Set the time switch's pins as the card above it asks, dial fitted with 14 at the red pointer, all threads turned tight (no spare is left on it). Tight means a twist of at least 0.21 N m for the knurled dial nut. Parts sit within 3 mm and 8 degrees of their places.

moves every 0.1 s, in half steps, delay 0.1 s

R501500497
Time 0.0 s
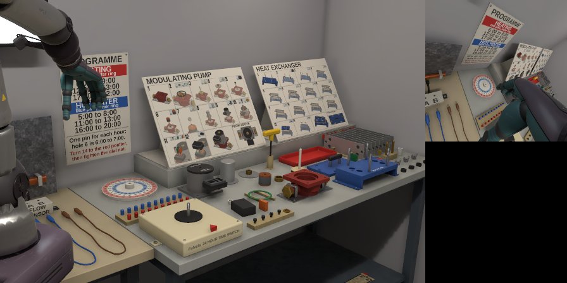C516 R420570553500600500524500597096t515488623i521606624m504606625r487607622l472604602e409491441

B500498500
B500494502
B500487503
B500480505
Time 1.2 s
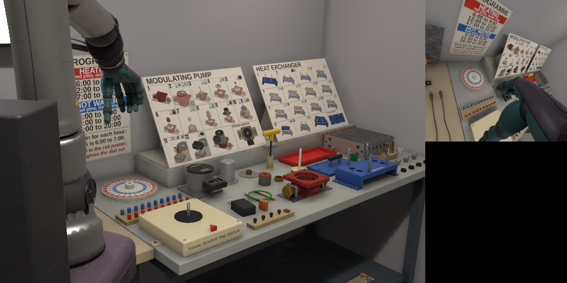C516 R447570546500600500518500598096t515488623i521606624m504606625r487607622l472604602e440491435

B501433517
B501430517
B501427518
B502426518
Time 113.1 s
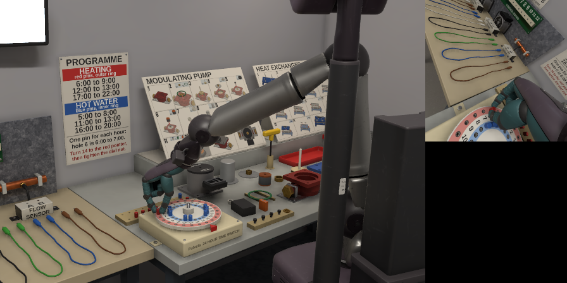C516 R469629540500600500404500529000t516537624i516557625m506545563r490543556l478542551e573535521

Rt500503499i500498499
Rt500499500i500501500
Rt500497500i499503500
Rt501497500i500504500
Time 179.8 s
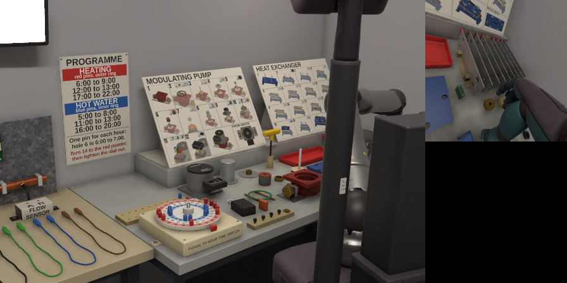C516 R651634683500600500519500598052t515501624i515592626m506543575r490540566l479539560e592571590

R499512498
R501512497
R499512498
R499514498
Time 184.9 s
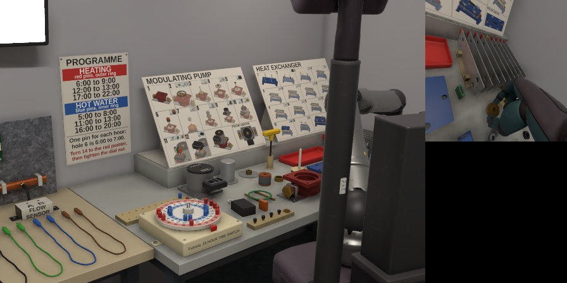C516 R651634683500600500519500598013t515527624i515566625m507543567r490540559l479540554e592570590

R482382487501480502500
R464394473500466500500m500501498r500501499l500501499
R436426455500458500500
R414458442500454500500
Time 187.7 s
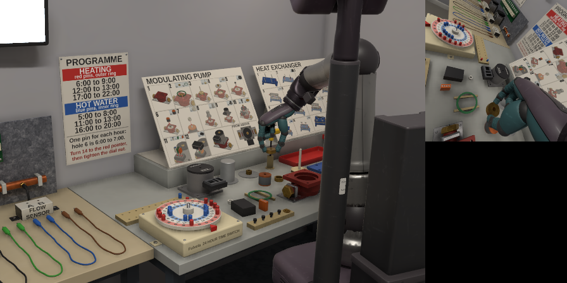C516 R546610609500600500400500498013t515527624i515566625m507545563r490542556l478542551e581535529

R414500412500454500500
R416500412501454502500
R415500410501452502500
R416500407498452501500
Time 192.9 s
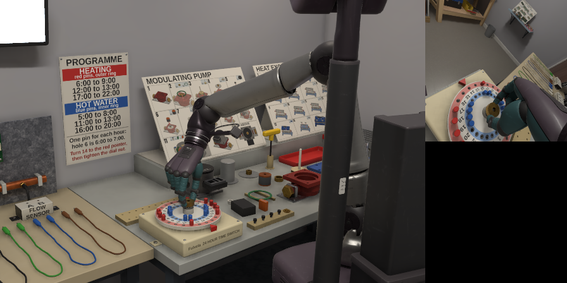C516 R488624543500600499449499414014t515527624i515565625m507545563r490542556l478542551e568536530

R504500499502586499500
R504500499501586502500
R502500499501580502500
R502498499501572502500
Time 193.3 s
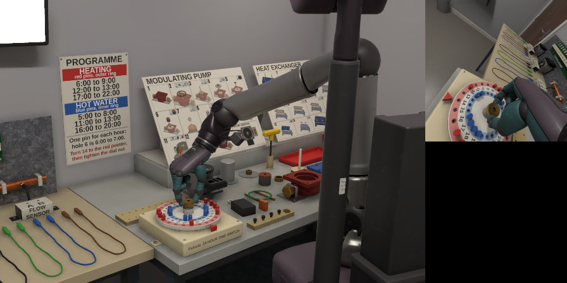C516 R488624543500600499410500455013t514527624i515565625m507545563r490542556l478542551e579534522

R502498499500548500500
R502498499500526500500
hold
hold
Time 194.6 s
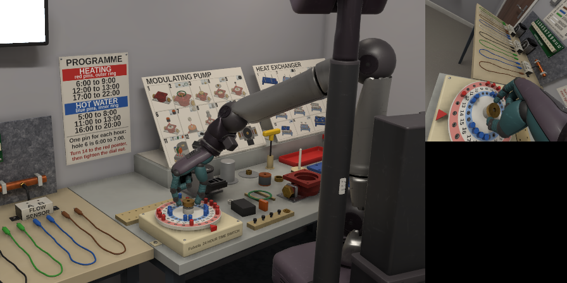C516 R488624543500600499402500482020t514523624i515570625m507545563r490542556l478542551e586534519

R502496499t501499500m500498507r500499506l501498506
R503486501m500499507l501499504
R503474501m500500505r500500503l500500503
R503466501m500500504r500500502l500500502
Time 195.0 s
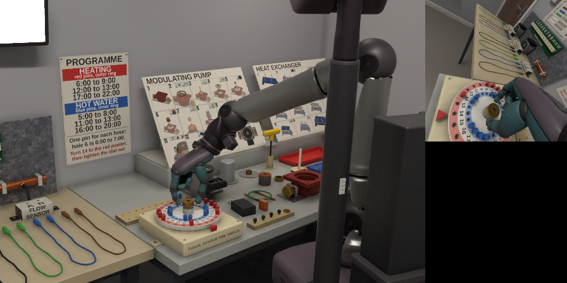C516 R488623543500600499402500482020t515522624i515572625m507543571r490540562l478540556e587534518

R502466499r500500502
R502476499r500500502l501500501
Rr500500502l501500501
Rr500500502
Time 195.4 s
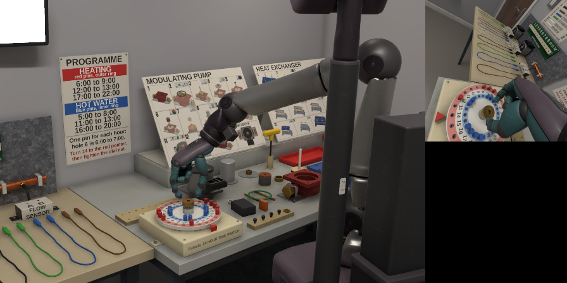C516 R488618543500600499402500482020t515522624i515572625m507543574r490540564l479540558e589534517

Rl500499501
R502498499
hold
Rt500496501i500505501m499500504
Rt500486502i501516502m499504521
Rt500475501i503525501m498525542
Rt500472498i508526498m499549544
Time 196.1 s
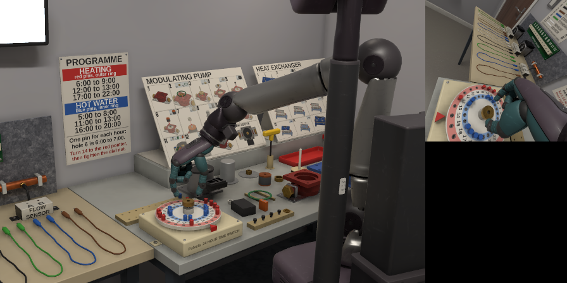C516 R488618543500600499402500482029t515517625i515579626m506543582r490540566l478539560e589534517

Rt501480497i506518497m500557527
Ri505508498m502536507
Rm502518500
hold
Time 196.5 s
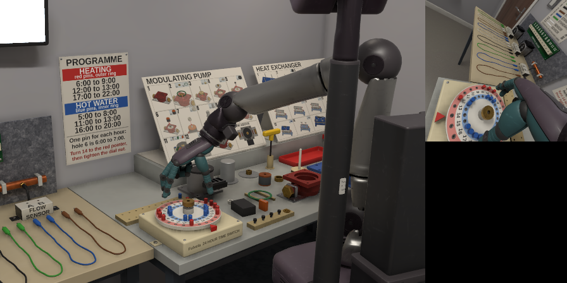C516 R488618543500600499402500482096t515489623i523605624m505600626r490540566l478539560e589534517

Rt500504501i500497501m500497500
Rt499516501i500486501m500488500
R503500501m500488500
Rt500512500i500490500m500488500
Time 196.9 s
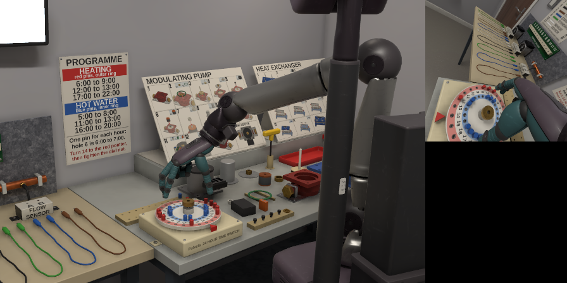C516 R488618543500600499402500482096t516491624i524603625m506602625r490540566l478539560e589534517

R503502501t500511500i500490500m500488500
R503504501t500513500i500489500m500488500
R503506501t500506500i500490500m500488500
R503506501t500503500i500496500m500495500
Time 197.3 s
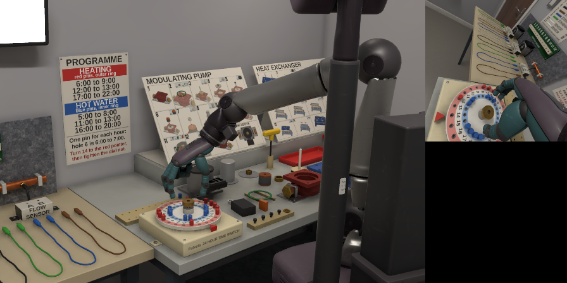C516 R488618543500600499402500482057t515512625i524584626m506584625r490540566l478539560e589534517

R503504501t500502500i500495500m500496500
R502504499t500503500
R502506499t500501500i500499500
R502508499t500506499i500497499m500496499r500500499l501500499
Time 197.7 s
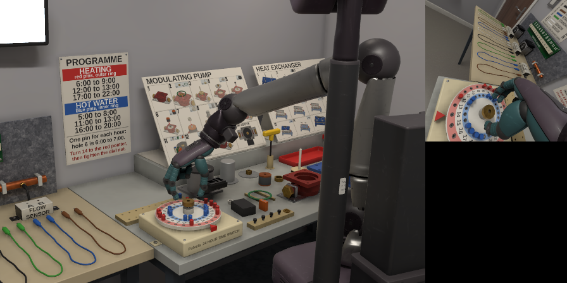C516 R488619543500600499402500482046t515516625i524577626m506577625r490540566l478539560e588534518

R502508499t500501500i500499500m500499500r500501500l501500500
R503508501503500501500m500501500
R503508501i500501500r500500501
R504508499m500501500
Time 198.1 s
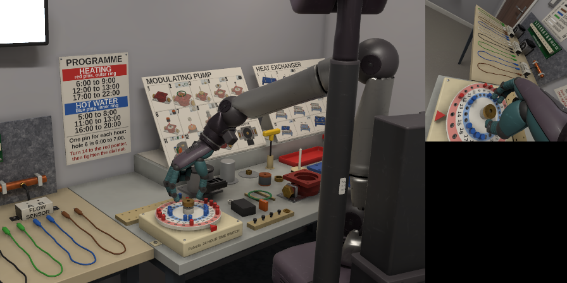C516 R488621543500600499402500482042t515518624i524575625m506575625r490540566l479539559e588534518

R504508499500500500500
R502506499
R503506501
R503506501
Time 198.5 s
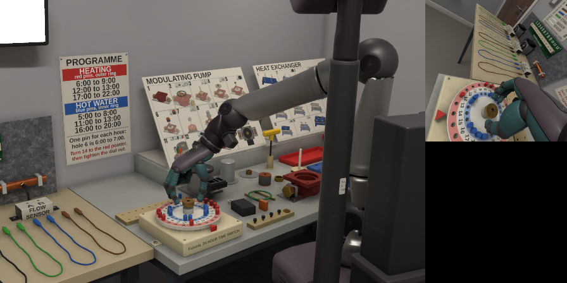C516 R488623543500600500402500482044t515517625i524576625m506576625r490540566l479539560e587534518

R502508499
R502506499
hold
hold
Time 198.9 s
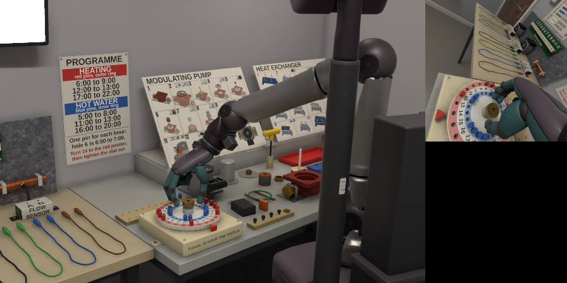C516 R488624543500600500402500482044t515517625i524576625m506576625r490540566l479539560e586534519

hold
R520498473
R536498454
R543498473
R534498517
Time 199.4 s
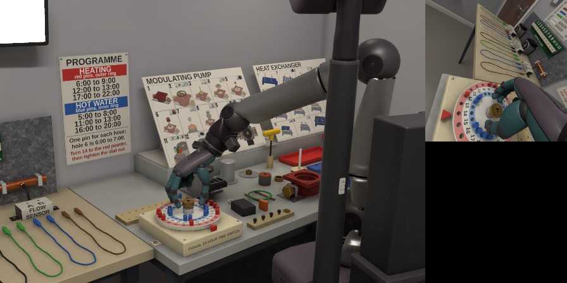C516 R490624540500600500402500482044t515517625i524576625m506576625r490540566l479539560e590534517

R510500560
R491500580
R470502575m498490499
R456502553i498494500m499489498
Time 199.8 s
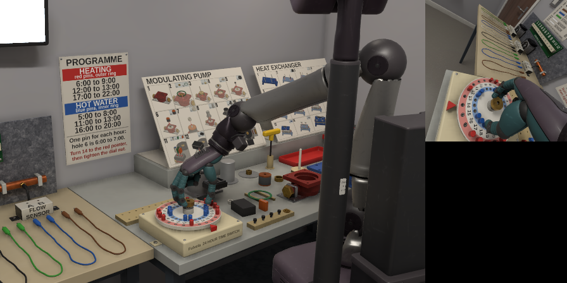C516 R492624544499600500402499481050t515517625i525581626m507584626r490540566l479539560e590534517

R447502513i498491500m500497500
R449500478i500498500m500501500
R467498446
R490498427
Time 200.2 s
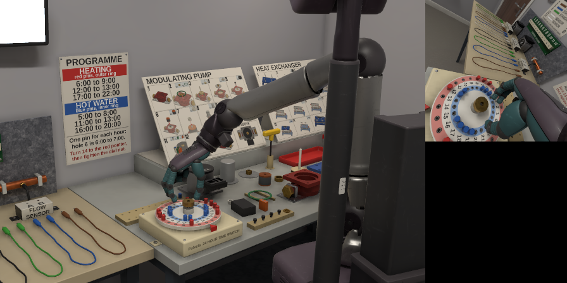C516 R484624550500600500402500482043t515517625i523575626m506574625r490540566l479539560e581534521

R516498422i500501500
R535498427t506504500
R550498451t511510500
R560500488t505507500
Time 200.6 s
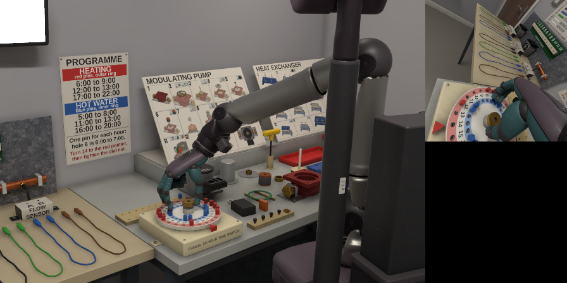C516 R485624538500600500402500482048t512513625i524576626m506576625r490540566l479539560e586534519

R554500525t501501500
R538500552t499499500
R511498570
R490500583
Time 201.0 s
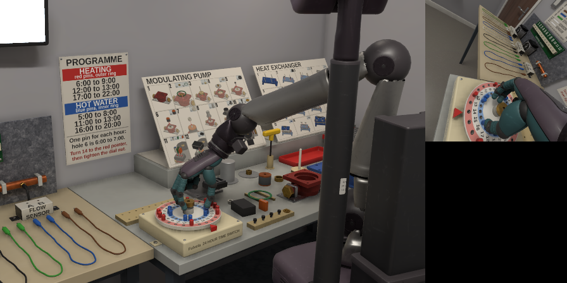C516 R493624538499600501402499482042t516519624i524576626m506576625r490540566l479539560e593534516

R470502573t499500500m498490499
R457502552i498494499m499490498
R449500513i498492499m500498500
R449498478i500498500m500501500
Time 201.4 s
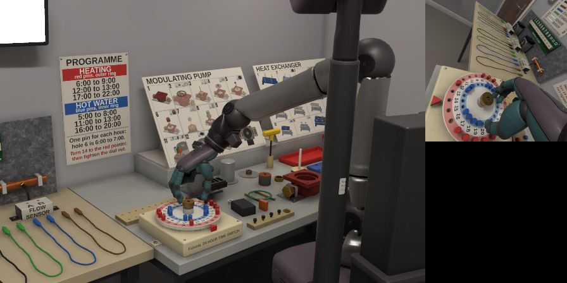C516 R489624550500600500402500481044t515517624i524577625m506575625r490540566l479539560e585534519

R467498446
R489498425i500501500
R516498423
R535500427t507503500
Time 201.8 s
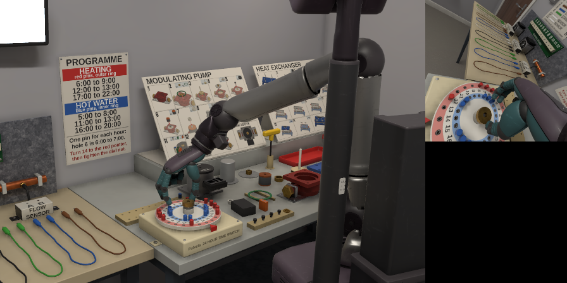C516 R483624545500600501402500482046t509515624i524575625m506576625r490540566l479539560e582534521

R550500451t511510500
R559500487t505507500
R554498525t500501500
R538498552
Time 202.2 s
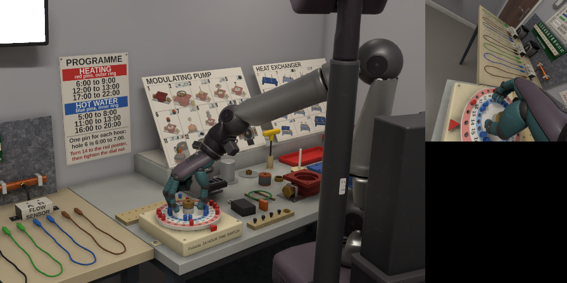C516 R488624535500600501402500482043t516518624i523576625m506576625r490540566l479539560e591534517

R512500572
R490500583
R470502573m498490499
R457502552i499494500m499490499
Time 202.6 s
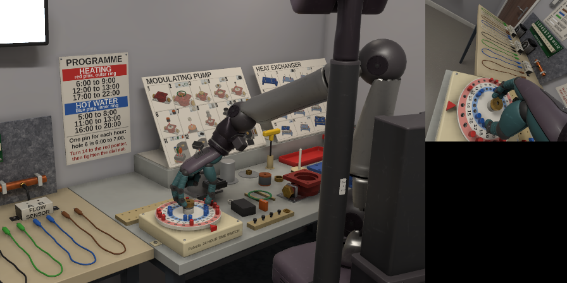C516 R492624544499600500402499481049t515518624i525582625m507583626r490540566l479539560e590534517

R449500513i499492500m500498500
R449500478i500498500m500501500
R466498444
R489498425i500501500
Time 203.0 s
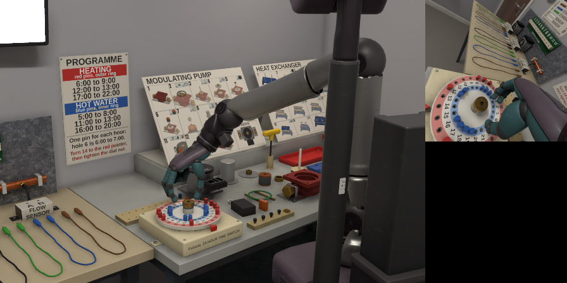C516 R486624550500600500402500482042t515518624i524575625m506574625r490540566l479539560e581534521

R516498422
R536498429
R549498454t511510501
R560500488t505507500
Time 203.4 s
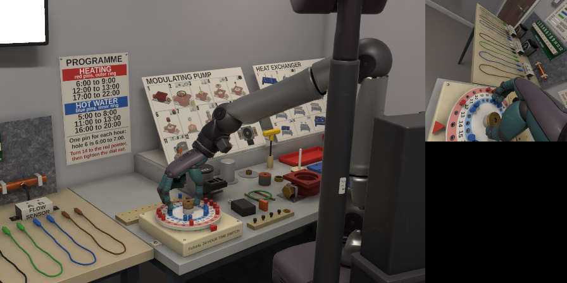C516 R485624538500600500402500482048t512513624i524576625m506576625r490540566l479539560e586534519

R554500525t501502500
R540500549t499500500
R513500570
R489500581t499499500
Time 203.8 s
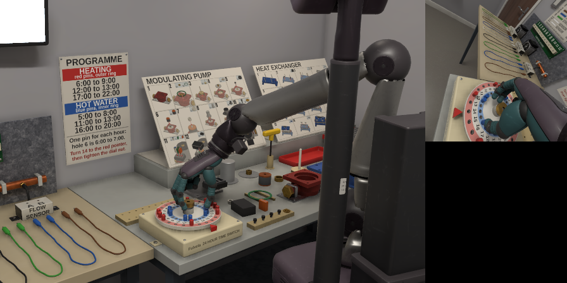C516 R493624539499600500402499482043t516519624i524576625m507578626r490540566l479539560e593534516

R470502573m498490499
R456502553m499489499
R447500513i498492499m500497499
R449498478i500498500m500501500
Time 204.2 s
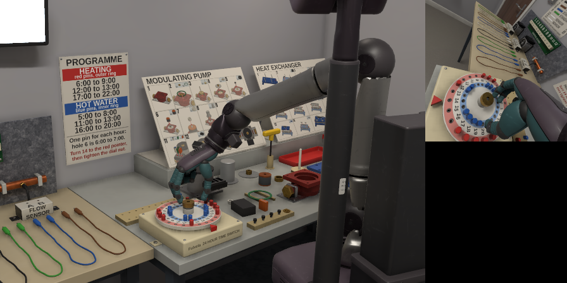C516 R489624550500600500402500481043t515518624i524578625m506575625r490540566l479539560e585534519

R467498446
R489498425
R516498423
R532500432
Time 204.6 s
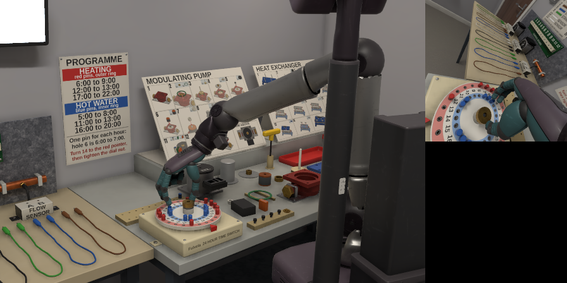C516 R483624545500600501402500482046t509515624i524576625m506576625r490540566l479539560e582534521

R533500479t511510501
R525500533t505507500
R514500550t501502500
R508500533t499500500
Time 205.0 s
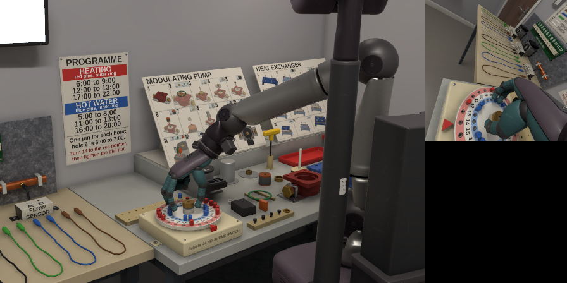C516 R487624539500600501402500482043t516518625i524576625m506576625r490540566l479539560e587534518

Rt499499500
hold
hold
R519498471
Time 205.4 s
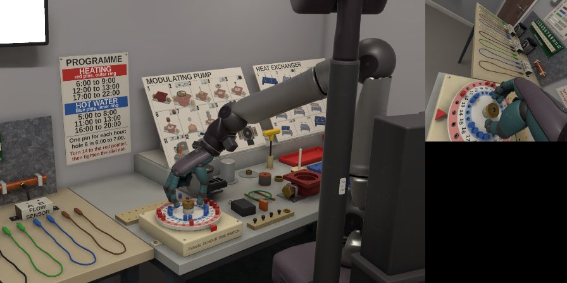C516 R488624543500600500402500482043t515518624i524576625m506576625r490540566l479539560e586534519

R538498452
R543498471500500500500
R534498517
R510500560
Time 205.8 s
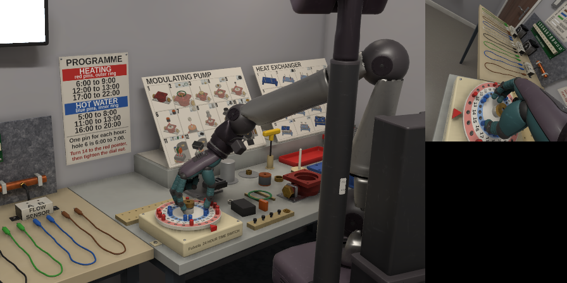C516 R493624538500600500402500482043t515518624i524576625m506576625r490540566l479539560e592534516

R489500581
R470502575m498490499
R456502553m498489498
R450500514i498492499m500498499
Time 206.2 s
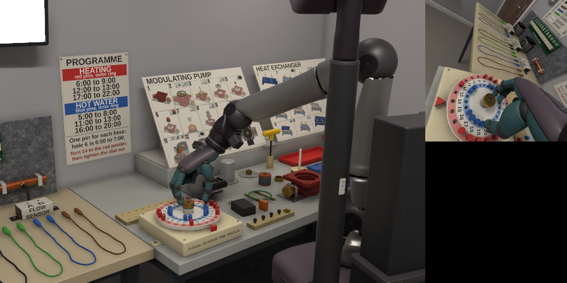C516 R490624549500600500402500482045t515518624i525579626m506576625r490540566l479539560e587534518

R449500478i499498500m500501500
R467498446
R489498425i500501500
R514498422
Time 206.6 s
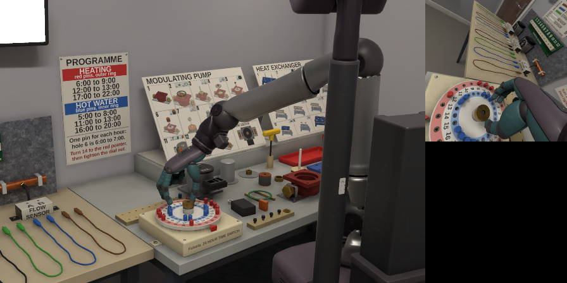C516 R483624546500600500402500482044t513516624i523575625m506575625r490540566l479539560e581534521

R536498429
R550498451t511510500
R560500488t505507500
R554500525t501502500e538502492
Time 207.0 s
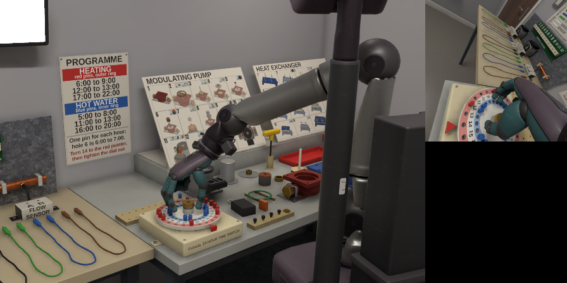C516 R488624535500600500402500482043t516517624i524576625m506576625r490540566l479539560e588534518

R538500550t499500500
R513500570
R489500581t499499500
R470502575m498491499
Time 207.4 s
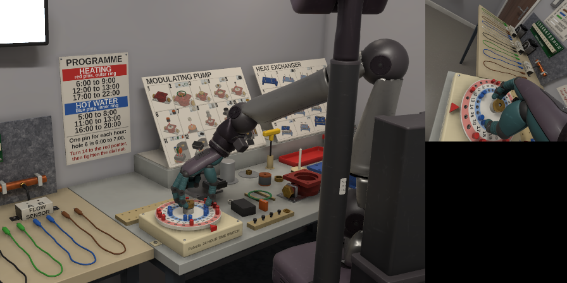C516 R493624541499600500402499481047t516518624i524576625m508584626r490540566l479539560e592534517

R456502553m499490498
R450500514i498492500m500498500
R449498478i500498500
R467498446m500501500
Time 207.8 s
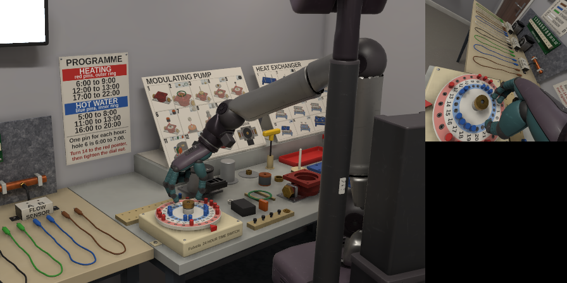C516 R486624550500600500402500482042t515518624i523575625m506575625r490540566l479539560e582534520

R489498425i500501500m500501500
R516500423i500501500
R535500427
R550498451t511510501
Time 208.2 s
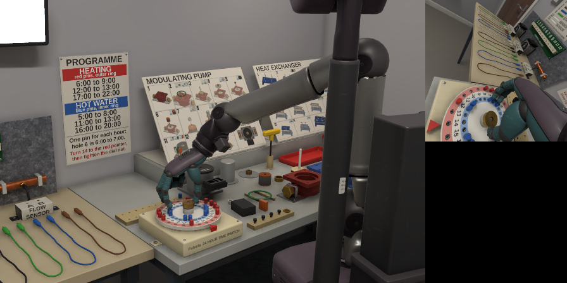C516 R484625540500600500402500482052t508509624i524576625m506576625r490540566l479539560e583534519

R559498487t505507500
R554498525t501502500
R538500552t499499500
R512500572
